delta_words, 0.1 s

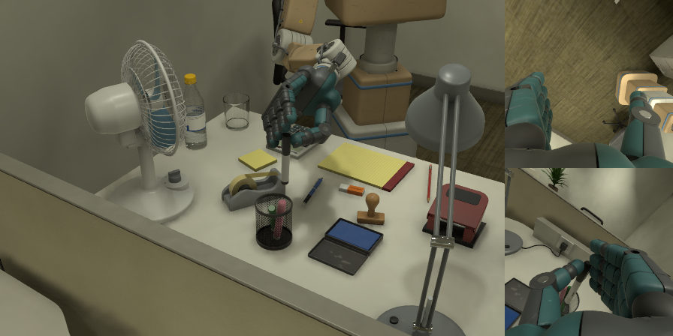R 58 544 1001, -45 20 -87, -81 -51 30, 9, tips 0 -23 180, 43 12 183, 14 12 183, -14 12 183, -43 12 183. L 1172 396 1477, 0 100 -3, -98 0 -18, 156, tips 0 97 180, 43 -93 183, 14 -93 183, -14 -93 183, -43 -93 183. Camera 815, -2 53 85, 100 3 0

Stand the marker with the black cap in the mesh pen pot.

R left 27 down 6 away 2 tipnear 2 tipright 2 close 9t500512496i500495498m500495498r500494498l500495498 L left 1 up 1
